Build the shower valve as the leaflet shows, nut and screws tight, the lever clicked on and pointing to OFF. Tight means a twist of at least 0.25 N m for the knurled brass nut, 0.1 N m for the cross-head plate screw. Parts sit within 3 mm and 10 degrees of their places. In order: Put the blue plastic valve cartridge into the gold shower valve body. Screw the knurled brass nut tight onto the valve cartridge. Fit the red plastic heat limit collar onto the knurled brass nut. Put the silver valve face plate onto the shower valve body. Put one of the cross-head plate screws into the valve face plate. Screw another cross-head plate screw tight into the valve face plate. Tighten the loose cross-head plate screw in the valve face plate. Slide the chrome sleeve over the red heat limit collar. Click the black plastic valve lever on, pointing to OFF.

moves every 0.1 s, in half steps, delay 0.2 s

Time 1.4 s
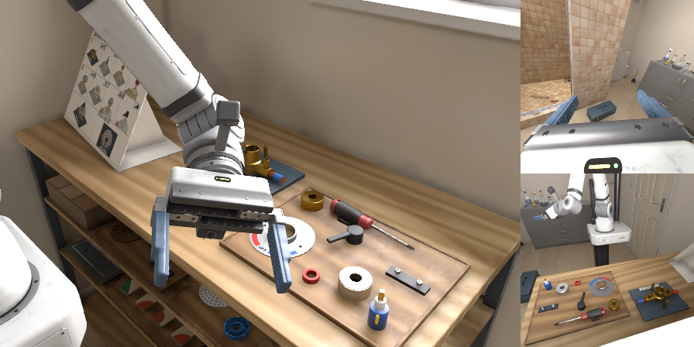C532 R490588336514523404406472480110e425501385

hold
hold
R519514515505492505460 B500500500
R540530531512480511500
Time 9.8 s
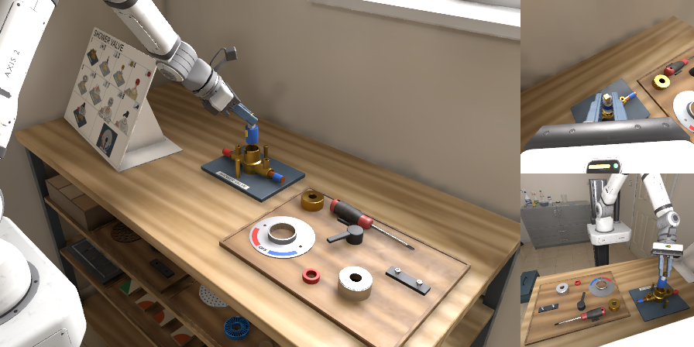C532 R492629514567570523532500405016e423522440

R499510504
R500512500
R500512498
R500510498
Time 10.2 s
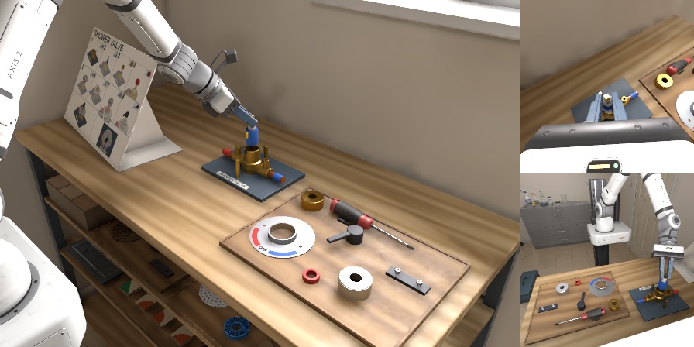C532 R492631515568570523532500405016e423523442

R500510500
R500510500
R500512500
R498512500
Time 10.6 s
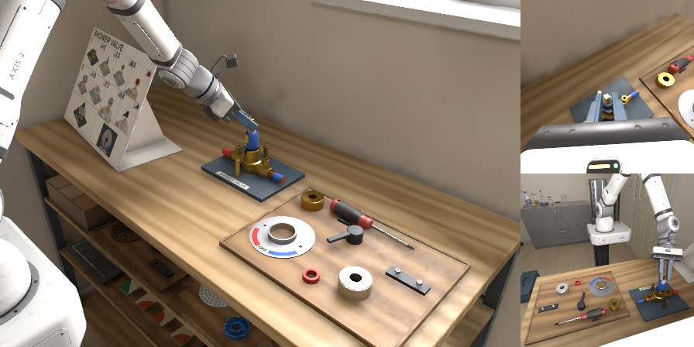C532 R492634515568570523532500405016e424524443

R498512500
R500512500
R500512498
R500514498
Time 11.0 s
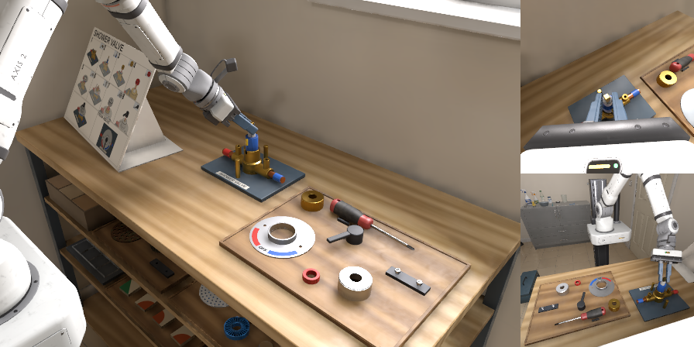C532 R491636515568570523532500405016e424526444

R500516498
R500516498
R500514498
R500514498
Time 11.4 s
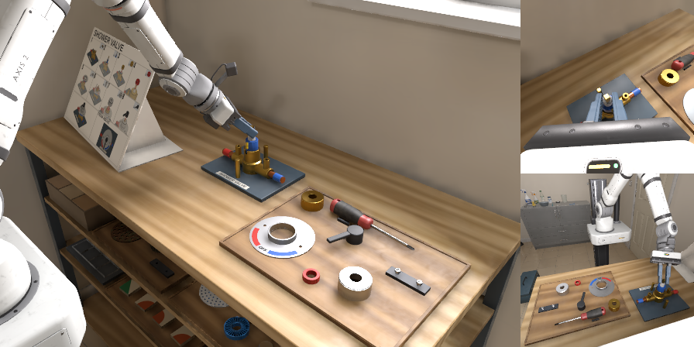C532 R491638515568570523532500405016e425527445

R500514498
R500512498
R500510498
R500508498
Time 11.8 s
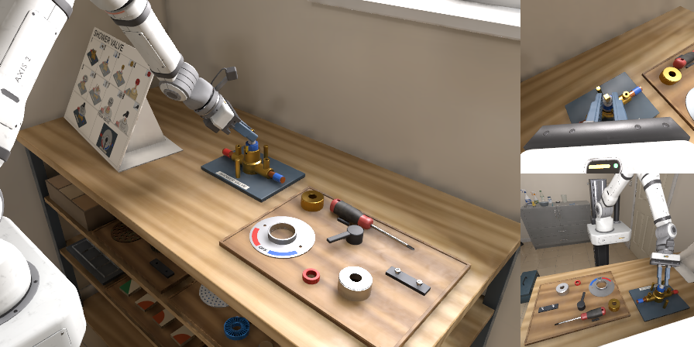C532 R491641515568570523532500405016e425528446

R500510498
R502512499
hold
hold
R502502500500500500500
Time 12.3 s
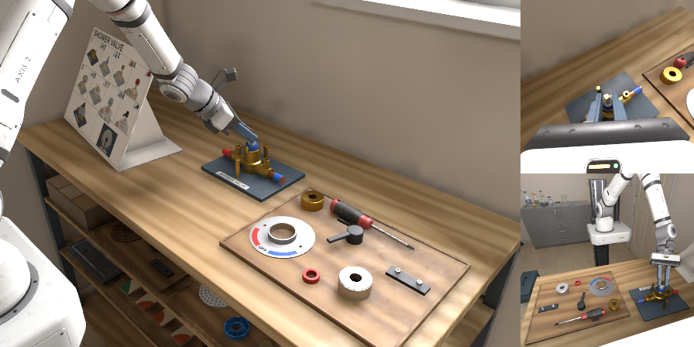C532 R491641515568569523532500405016e425528447

hold
hold
hold
R500500500
hold
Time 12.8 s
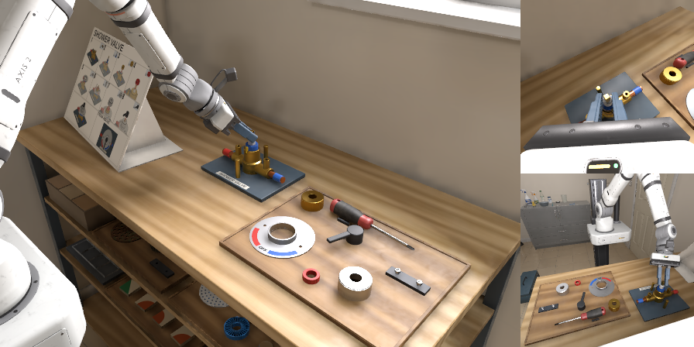C532 R491641515568569523532500405016e425528447

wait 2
R500500500500500500540
R500504500500500502540
R502510499500500502540
R502508499500500502540
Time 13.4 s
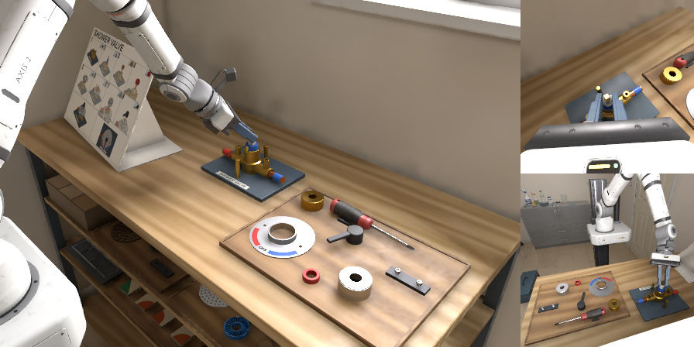C532 R491641515568569523532500405016e425528447

hold
hold
hold
hold
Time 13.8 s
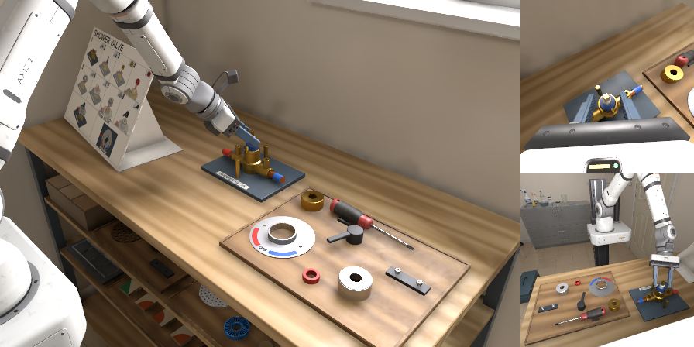C532 R492642515567570523532500405050e426529447

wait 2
R498498500
R494480499
R491458496
R505444487500506500500
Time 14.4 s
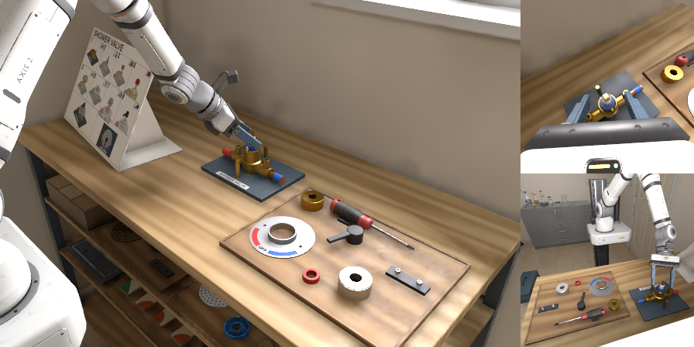C532 R491642515567571523532500405063e425528446

R530446481498514501500
R562476476492524506500
R585508474488530515500
R589532467488532524500
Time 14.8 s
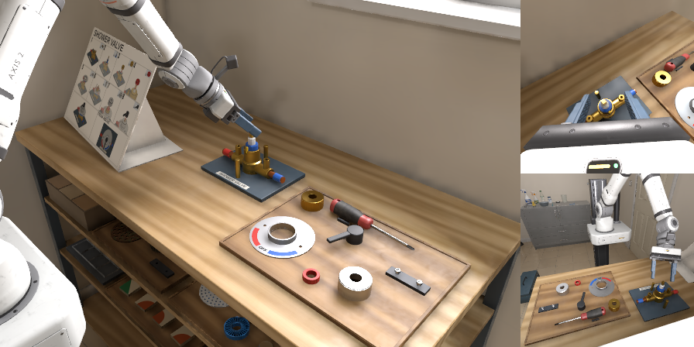C532 R493632512568571519528500404063e424524442

R582538455488530530500
R567540441493528537500
R556542432496524542500
R543540426501520546500
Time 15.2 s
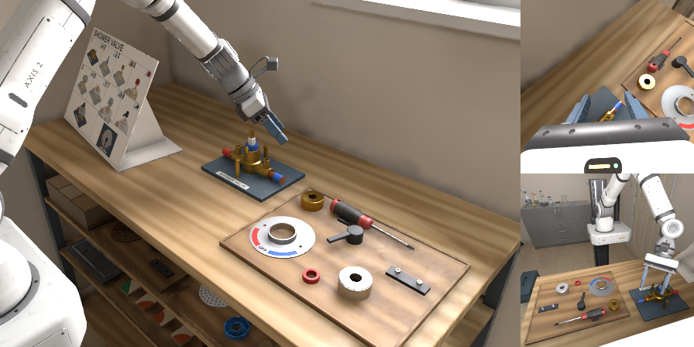C532 R511637505558582498506493400063e436532444

R533536428507516547500
R523530434512512544500
R517526442513510538500
R511522449513508530500
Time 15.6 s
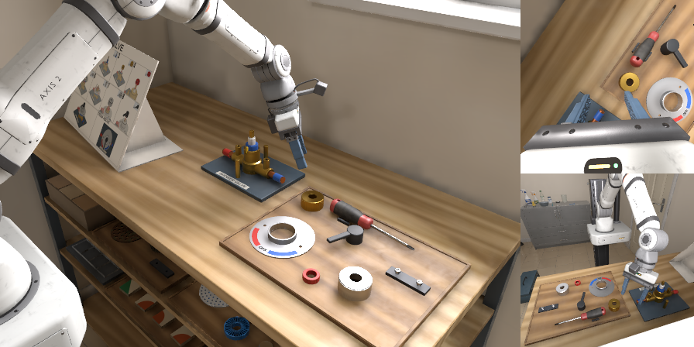C532 R521646490527596491493493401063e450538439

R509518455511508523500
R507512465507506514500
R506508475502504507500
R502504484
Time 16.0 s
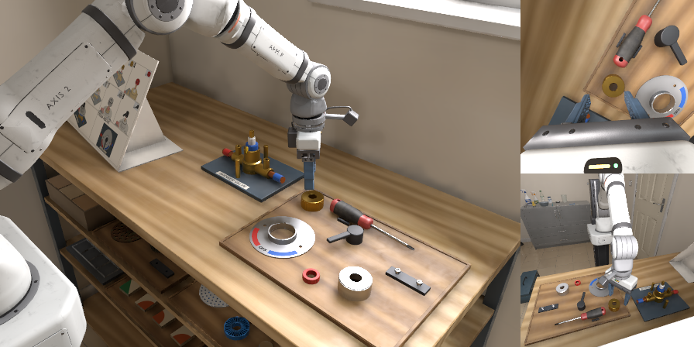C532 R524650479503600499487500401063e459541431

hold
R500500500
hold
hold
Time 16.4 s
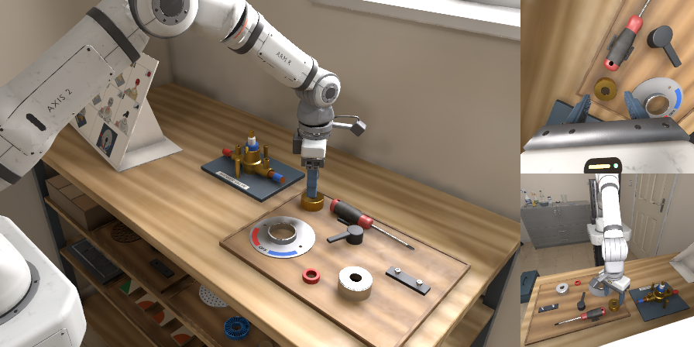C532 R524652475500600501485501401063e461541429

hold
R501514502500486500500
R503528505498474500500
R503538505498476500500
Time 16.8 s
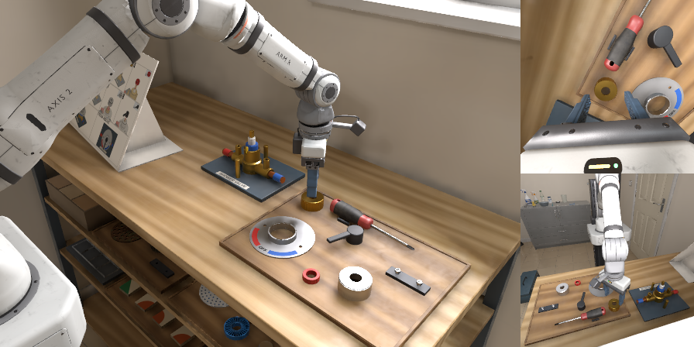C532 R525652475500600500486500401063e461541429

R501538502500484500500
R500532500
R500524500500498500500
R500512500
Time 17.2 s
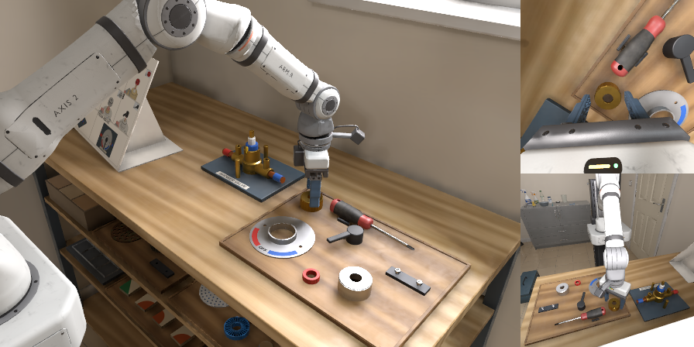C532 R525660476500600500502500400063e463546431

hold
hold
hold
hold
